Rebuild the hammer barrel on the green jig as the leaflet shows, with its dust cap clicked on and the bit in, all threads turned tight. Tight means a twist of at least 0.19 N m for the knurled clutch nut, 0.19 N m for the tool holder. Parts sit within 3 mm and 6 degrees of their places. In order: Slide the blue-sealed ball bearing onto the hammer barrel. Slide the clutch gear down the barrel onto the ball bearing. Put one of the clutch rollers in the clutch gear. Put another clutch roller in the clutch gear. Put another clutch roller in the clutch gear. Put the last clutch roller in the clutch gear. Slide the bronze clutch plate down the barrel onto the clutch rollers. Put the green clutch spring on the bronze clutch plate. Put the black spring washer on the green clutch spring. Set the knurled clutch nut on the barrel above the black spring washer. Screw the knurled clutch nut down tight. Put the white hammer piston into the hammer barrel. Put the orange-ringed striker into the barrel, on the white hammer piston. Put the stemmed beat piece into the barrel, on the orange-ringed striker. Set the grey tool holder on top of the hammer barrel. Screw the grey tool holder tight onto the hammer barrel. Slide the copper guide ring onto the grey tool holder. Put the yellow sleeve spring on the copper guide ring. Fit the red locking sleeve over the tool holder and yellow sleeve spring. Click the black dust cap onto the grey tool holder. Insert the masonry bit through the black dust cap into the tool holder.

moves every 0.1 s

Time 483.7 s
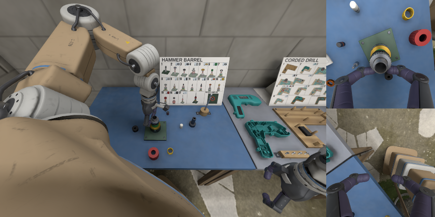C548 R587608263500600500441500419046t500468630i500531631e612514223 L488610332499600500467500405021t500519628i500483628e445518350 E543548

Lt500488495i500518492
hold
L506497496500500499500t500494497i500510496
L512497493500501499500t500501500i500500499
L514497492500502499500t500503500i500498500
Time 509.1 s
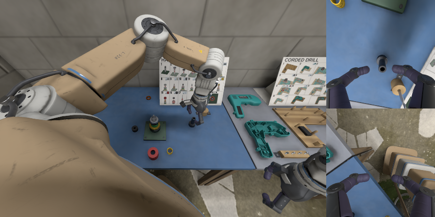C548 R586609263500600500441500419046t500468630i500531631e611514223 L543615339499600499468500595047t500532630i500469631e492523338 E543548

L510503505501490499500
L502500502501496499500
hold
hold
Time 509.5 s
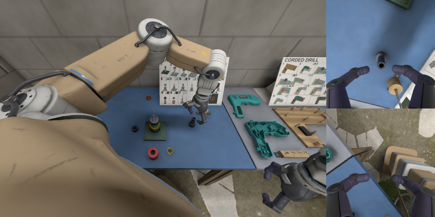C548 R586608263500600500441500419046t500468630i500531631e612514223 L545616340500600500462500593047t500532630i500469631e495524337 E543548

hold
hold
L498498500
L497499500
hold
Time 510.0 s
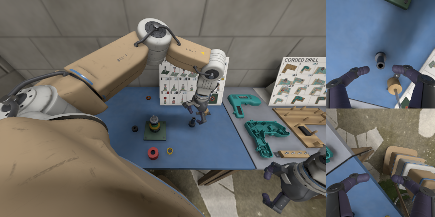C548 R586609263500600500441500419046t500468630i500531631e612514223 L544616341500600500462500593047t500532630i500469631e494524338 E543548

hold
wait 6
L499509499
L499520499
L499528499
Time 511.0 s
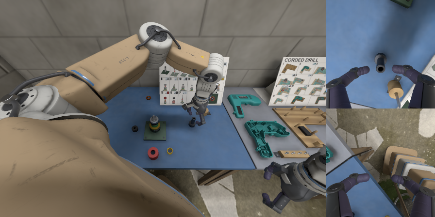C548 R586609263500600500441500419046t500468630i500531631e612514223 L544619341500600500462500593047t500532630i500469631e495527338 E543548

L499532499t500495500i500506500
L500528499t500489500i500512500
L499519499500501499500i500512500
L499508499t500495500i500505500
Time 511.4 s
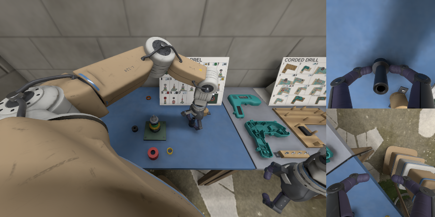C548 R586609263500600500441500419046t500468630i500531631e611514223 L545632341500600500463500593033t500525630i500476631e497535337 E543548

Lt500500499i500503498
Lt500496498i500510495
Lt500492496i500516492
Lt500491497i500516493
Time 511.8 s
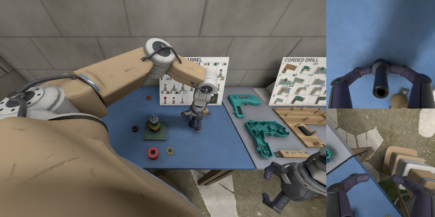C548 R586609263500600500441500419046t500468630i500531631e611514223 L545633341500600500463500593032t500525629i500476630e497536337 E543548

Lt500490496i500517493
L498498500500499500500
L494490500500496500500e498491502
L488479501500491500500
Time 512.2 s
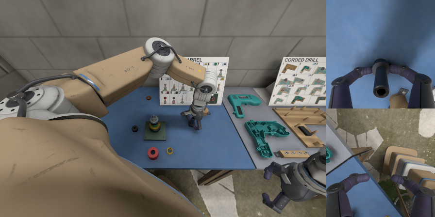C548 R586609263500600500441500419046t500468630i500531631e611514223 L544632341500600500462500592032t500525629i500477630e496534338 E543548

L474469504500478500500t500491497i500514494
L460463505500466500500t500490496i500516493
L451458504500459500500e451473521
L449456502500456500500e451467514
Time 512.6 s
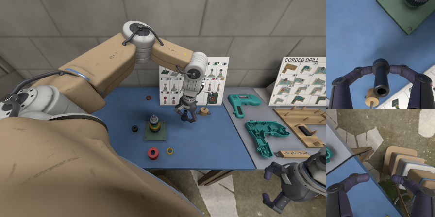C548 R586608263500600500441500419046t500468630i500531631e612514222 L529617343501600501426500567032t500525630i500477630e480525346 E543548

L448455497499454501500e451466508
L449456492499454501500e452466502
L449455486499453501500e452464495
L451457480499454501500e455469491
